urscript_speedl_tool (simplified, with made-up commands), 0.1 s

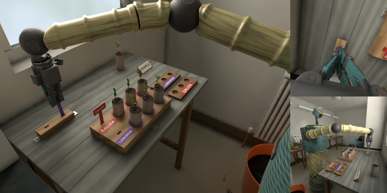R -342 487 594, 0 100 -1, 82 -1 -57, 1. Camera 1451, 0 62 78, 100 0 0

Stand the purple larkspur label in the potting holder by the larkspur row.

speedl(in_tool([-0.004, 0.002, -0.072, 0.00, 0.00, 0.00]), a=5)
rq_move(255)
